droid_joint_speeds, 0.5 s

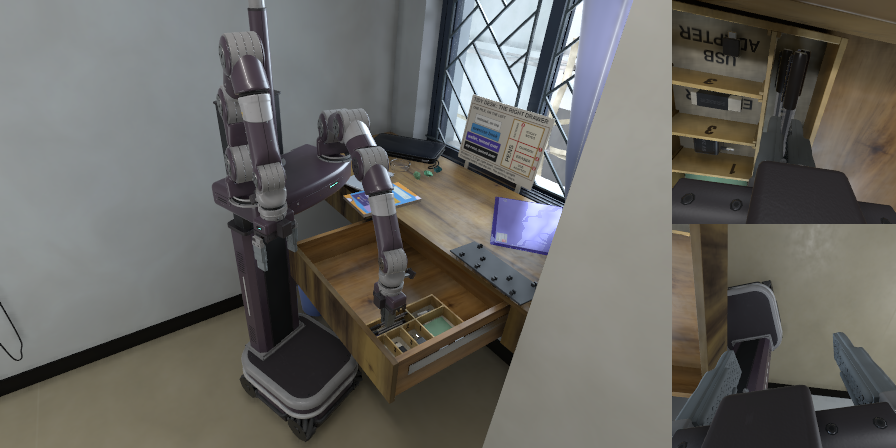R joints 24 -3 28 136 0 19 -24, 256 -278 1065, 1 0 -100, 0 -100 0, 94. L joints -32 72 28 46 0 35 -78, 470 -63 803, -1 1 -100, -94 33 1, 8. Torso joints 820. Base. Camera 919 -827 1696, -55 64 -54, 77 64 -1

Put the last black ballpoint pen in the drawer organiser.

[0.00, 0.00, 0.00, 0.00, 0.00, 0.00, 0.00, 0.00, 0.01, 0.00, 0.00, 0.00, 0.00, 0.00, -0.01, 1.00, 0.000, 0.000, 0.000, 0.000]
